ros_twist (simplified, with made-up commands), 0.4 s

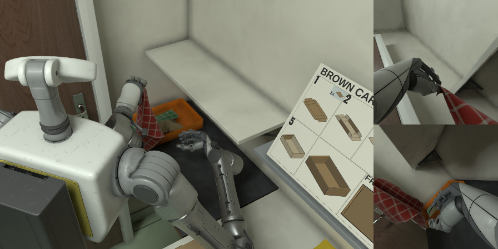R 521 -137 152, -14 97 -21, 99 14 0, 33, tips 15 26 134, 25 75 135, 7 75 135, -11 76 131. L 518 15 371, 90 24 -36, -40 12 -91, 0, tips 18 -49 135, 26 -63 135, 6 -55 137, -11 -58 131. Base. Camera -462 -523 1108, 72 27 -64, 34 -94 -1

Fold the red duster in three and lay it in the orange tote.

right_twist: {linear: {x: 0.000, y: 0.000, z: 0.000}, angular: {x: 0.00, y: 0.00, z: 0.00}}
right_gripper: {position: 0.033}
right_thumb: {thumb_x: 0.000, thumb_y: 0.000, thumb_z: 0.000}
right_index: {index_x: 0.000, index_y: 0.000, index_z: 0.000}
right_middle: {middle_x: 0.000, middle_y: 0.000, middle_z: 0.000}
right_ring: {ring_x: 0.000, ring_y: 0.000, ring_z: 0.000}
left_twist: {linear: {x: 0.000, y: 0.000, z: 0.000}, angular: {x: 0.00, y: 0.00, z: 0.00}}
left_gripper: {position: 0.000}
left_thumb: {thumb_x: 0.000, thumb_y: 0.000, thumb_z: 0.000}
left_index: {index_x: 0.000, index_y: 0.000, index_z: 0.000}
left_middle: {middle_x: 0.000, middle_y: 0.000, middle_z: 0.000}
left_ring: {ring_x: 0.000, ring_y: 0.000, ring_z: 0.000}
cmd_vel: {linear: {x: 0.000, y: 0.000}, angular: {z: 0.000}}
